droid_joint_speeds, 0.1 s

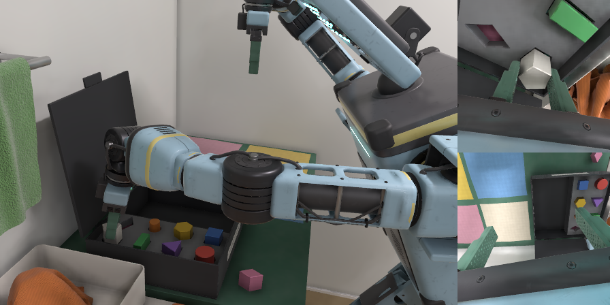R joints 161 33 -90 94 -50 109 -111, 406 -149 443, 0 0 -100, 0 100 0, 110. L joints 116 4 -93 44 83 -80 49, 694 78 101, 19 3 -98, -15 99 0, 39. Torso joints 398. Base. Camera 423 823 629, 3 -92 -40, -100 -6 6

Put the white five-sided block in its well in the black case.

[0.00, 0.00, 0.00, 0.00, 0.00, 0.00, 0.00, 0.00, -0.04, -0.03, 0.00, -0.06, -0.02, 0.04, -0.03, 0.77, 0.000, 0.000, 0.000, 0.00]
